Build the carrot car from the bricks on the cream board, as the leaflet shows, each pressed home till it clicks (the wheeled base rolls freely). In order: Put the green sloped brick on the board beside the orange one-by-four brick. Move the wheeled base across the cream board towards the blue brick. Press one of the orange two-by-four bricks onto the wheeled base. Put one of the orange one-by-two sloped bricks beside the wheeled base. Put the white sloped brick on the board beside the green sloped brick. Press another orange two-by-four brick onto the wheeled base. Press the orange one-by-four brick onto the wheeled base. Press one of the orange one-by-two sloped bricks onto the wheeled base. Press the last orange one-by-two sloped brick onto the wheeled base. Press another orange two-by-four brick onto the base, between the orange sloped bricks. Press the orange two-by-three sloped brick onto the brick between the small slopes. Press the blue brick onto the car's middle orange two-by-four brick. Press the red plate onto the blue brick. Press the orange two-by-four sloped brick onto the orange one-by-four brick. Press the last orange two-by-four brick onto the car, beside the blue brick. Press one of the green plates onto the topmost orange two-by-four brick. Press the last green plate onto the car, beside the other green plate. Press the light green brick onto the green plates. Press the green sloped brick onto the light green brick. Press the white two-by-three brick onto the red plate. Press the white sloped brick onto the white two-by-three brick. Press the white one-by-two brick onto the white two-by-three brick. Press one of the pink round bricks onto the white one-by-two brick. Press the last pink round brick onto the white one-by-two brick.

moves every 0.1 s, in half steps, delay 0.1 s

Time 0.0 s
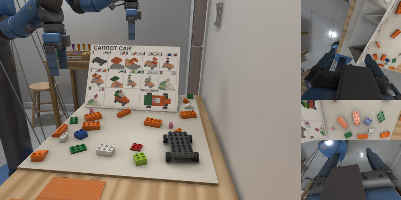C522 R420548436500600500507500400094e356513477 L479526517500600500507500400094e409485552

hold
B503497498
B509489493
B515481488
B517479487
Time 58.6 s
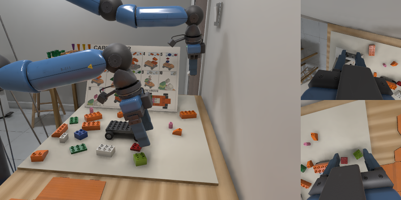C522 R499581381533595499488503401074e400534382 L547556476511597521492522403032e462492475

hold
R479496517500494500500 L485502489500502500500
R457496537497486501500 L471506476500506500500
R438498553491472505500 L458510468500514500500
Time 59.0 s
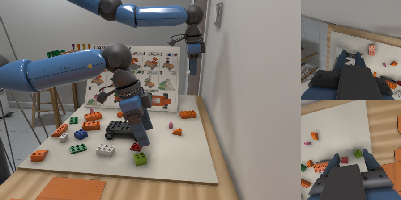C522 R497580383533595499490503401074e399535382 L547556475511597520492521403032e461494475

R428498562485458509500 L449512462499520502500
R421500567482440511500 L440518453499530502500
R418502570480428515500 L438524448497538501500
R422504566482422516500 L435532444497546501500
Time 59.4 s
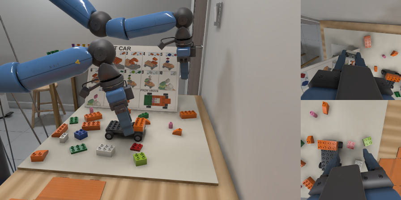C522 R482580396528596499522493403074e388539385 L536559467514597518476521405032e450510472

R428504562484420517500 L437538445499550502500
R432504559486420516500 L440548449500550500500
R433506555488420517500 L445556453501548498500
R437510553491420516500 L454562461501542498500
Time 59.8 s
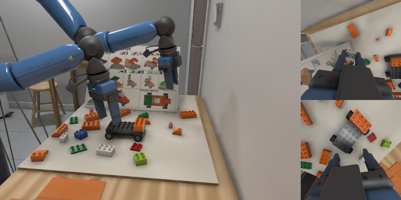C522 R466581410517599500574487433074e381541388 L522568455519598511444520420032e435524471

R439512552493420516500 L466562469501534498500
R444516547495422515500 L477560478501522498500
R451522541497430512500 L486556487500514500500
R464526530498448510500 L494544495
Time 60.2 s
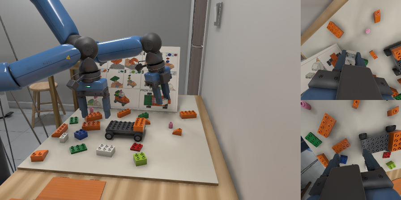C522 R452584421505600500599495488074e378542390 L514581448523597507425522437032e426531471

R478526519499468506500 L498532499498502499500
R490516508501486503500 L500518500
hold
R500500500502500501500
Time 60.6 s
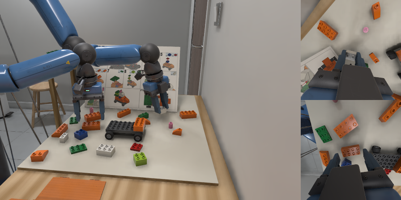C522 R447589425500600500599500516074e376542390 L513589447523597505423521439032e424531471

hold
R500498500500500500500
R500500500 L500500500
R500512500 L498508499
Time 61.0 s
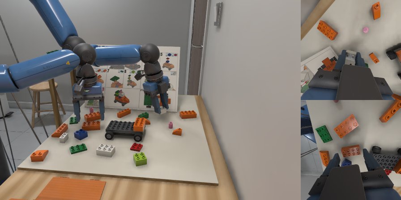C522 R447589425500600500599500516074e376542390 L513589447523597505423521439032e424531471

R500524500 L498518499503502499500
R500530500 L500526500
R500530500 L500526500500500500500
R500524500 L500520500
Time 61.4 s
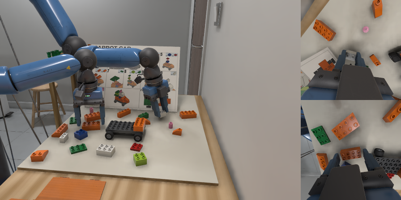C522 R447594426500600500599500516074e376542390 L513593447523597506423522440032e424531471

R500516500 L500514500
R498508499
hold
hold
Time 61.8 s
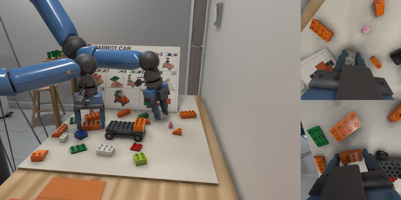C522 R447598425500600500599500516074e375542390 L513595447523597506423522440032e425531471

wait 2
R502498501500500500460 L499502502500500500513
R500498500500500500460
R500500500500500500460
R500500500500500500460
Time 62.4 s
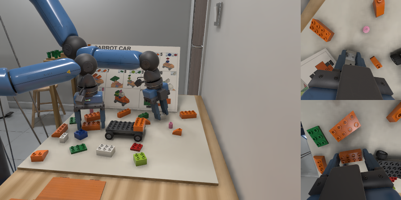C522 R447597425500600500599500516070e375542390 L513595447523597506423522440032e425531471

R500500500500500500490 L500500500
R500500500500500500490
R500496500500500500490 L500494500
R504474500500496500500 L500476500
R512448497500488500500 L496456505
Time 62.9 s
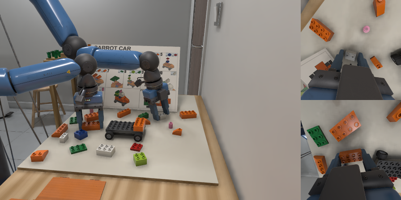C522 R447597425500600500599500516063e375542390 L513595447523597506423522440045e424531471

R530436492500468500500 L480450524495496496500
R550436486500448500500 L461456548491492491529
R570448481498430499500 L434468558487488494500
R580466479498420499500 L412478553488484501500
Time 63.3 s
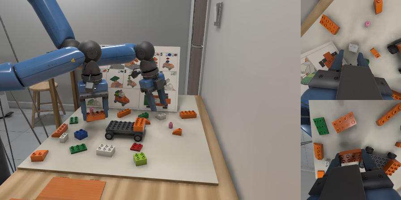C522 R454585423500600501592500539063e381541392 L509586452526596503426522437045e417536475

R583480476500416500500 L396490525491484516500
R581490475500418500500 L393502498494484528500
R576498477500422500500 L405514477497486531500
R568506480501430498500 L424522470500488529500
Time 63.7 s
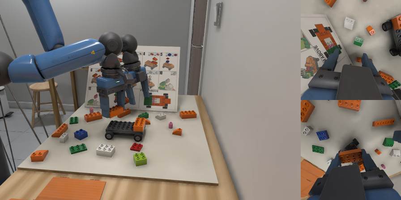C522 R471580419499600500553500585063e397534394 L488583459517599499432511427074e403541480

R551514484501446498500 L450526475501492522500
R533518491499464497500 L470528484502496514500
R517510497499482497500 L486516492501498507500
R504502500
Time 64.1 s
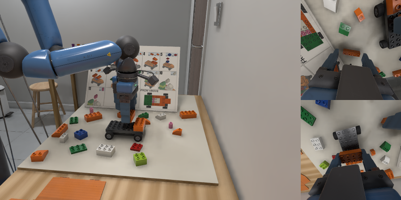C522 R483582415500600500514500599063e406529394 L476589454501600500436501423074e401542480

R500498500500500500500 L500500500
hold
R498500499 L500502500
R497502501 L500512500
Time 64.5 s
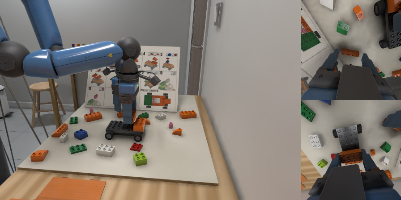C522 R484583415500600500512500599063e407529394 L476589453500600500436500423074e401542479

R497506503 L500524500
R497510501502500501500 L500530500
R498514499 L500530500
R501516498 L498524499
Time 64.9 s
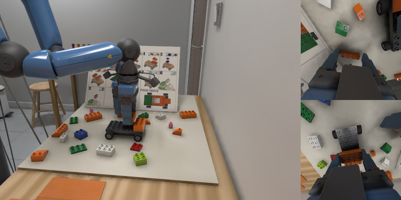C522 R483584415500600500512500599063e406529394 L476594453500600500436500423074e401542479

R503516499 L498516499
R503514499 L500508500
R502512501
R501508503
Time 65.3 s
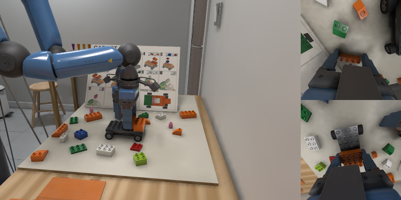C522 R484588415500600501512499599063e406529394 L476598453500600500436500423074e400542480

R502504505
R499506506
R498510504
R499516502
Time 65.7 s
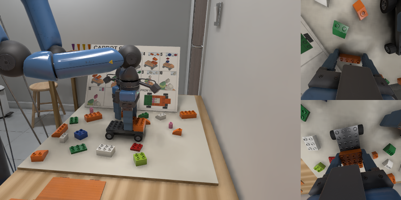C522 R484589415500600500512500599063e407529394 L476598453500600500436500423074e400542480

R497520501
R496524500
R495526502
R497522501
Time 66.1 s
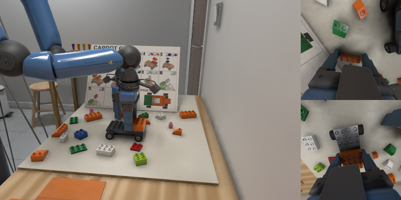C522 R484589415501600500512500599063e407529394 L475598453500600500436500423074e400542480

hold
hold
hold
hold
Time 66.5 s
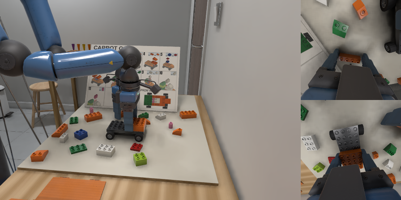C522 R484589415501600500512500599063e407528394 L475598453500600500436500423074e400542480

hold
L506502501
hold
hold
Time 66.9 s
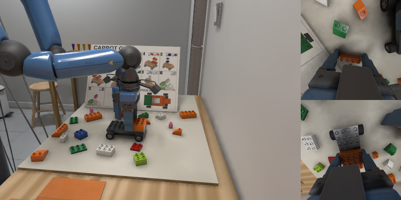C522 R484589415501600500512500599063e407528394 L476598453500600500436500423074e400542480

hold
hold
R495512502
R493502501499500502510 L503500499500500500460
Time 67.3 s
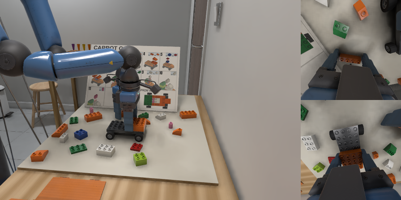C522 R484589415500600500512500599063e407528394 L476598453500600500436500423074e401542480

R495500502499500502507 L503500499500500500460
L500500500500500500460
hold
R500498500
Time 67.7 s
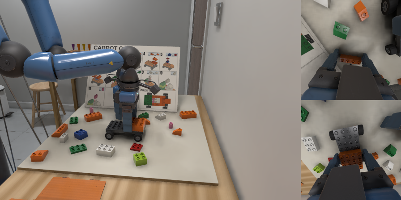C522 R484590415500600500512500599071e407529395 L476598453500600500436500423067e401542480

L500500500500500500460
R500496500 L500496500500502500490
R500476500 L495478496500510500490
R502450501 L489460491500520500490
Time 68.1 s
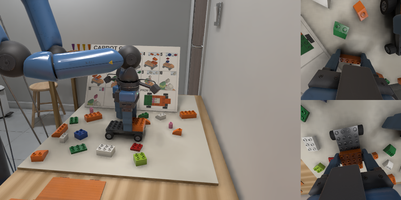C522 R484589415500600500512500599070e407529395 L476597453500600500435500424063e401542480

R507426499 L479456479500542500500
R515410496 L470460469499562502500
R537406491 L469468462499574502500
R564412485502500501460 L474476460500578500500
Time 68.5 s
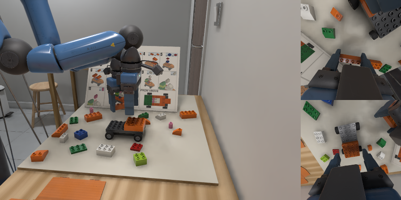C522 R486572415500600500512500599070e409527395 L471588448500600500412500452063e399542479

R585430482502500501460 L481482460500578500500
R597448480500500500460 L484484462500578500500
R592464480498500499461 L490486460500578500500
R581474482 L491488461500580500500
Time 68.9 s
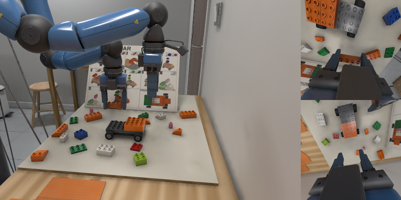C522 R505558411499600500512500599043e426512395 L467584439500600500401500510063e398542477

R563484487 L496490461500580500500
R546490490 L502490461500578500500
R524498496 L507492459500578500500
R507500499 L514496460500578500500
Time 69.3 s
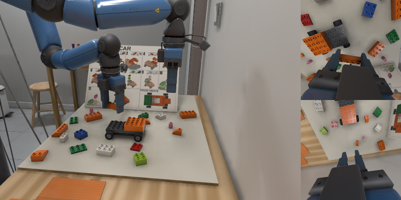C522 R518554408499600500512500599026e439493395 L467582430500600500424500565063e401541473

L518496460498578499500
L522496462498578499500
L525500463500576500500
L529504465500572500500
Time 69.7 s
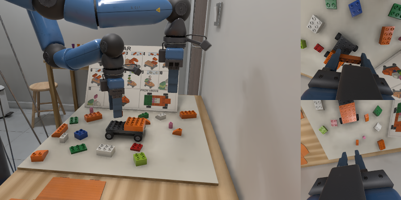C522 R518554408500600500512500599026e439491395 L471581422500600500473500596063e406539468

L526508472500558500500
L518510480500540500500
L509506491500520500500
hold
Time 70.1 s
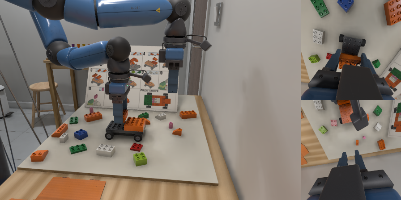C522 R518555408500600500512500599026e439491395 L476583416500600500511500599063e412535463

hold
hold
L500500500
L498502499
L496502500498500499500
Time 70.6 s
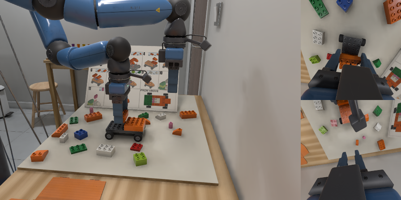C522 R518555408500600500512500599026e439491395 L476583416500600500512500599063e412535463

L496504500
hold
L500506500
L500512500
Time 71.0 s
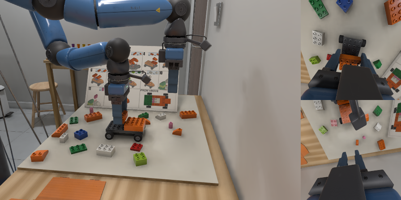C522 R518555408500600500512500599026e439491395 L475584416500600500512500599063e412536464

L500516500
L502516501
L502514501
L502514501
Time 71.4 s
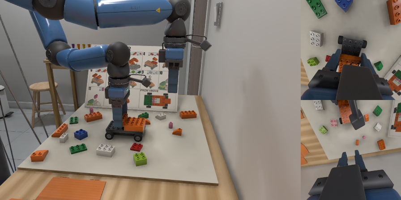C522 R518555408500600500512500599026e439491395 L476587416500600500512500599063e411536464

L501510498
L500504496
L498506495
L499508497
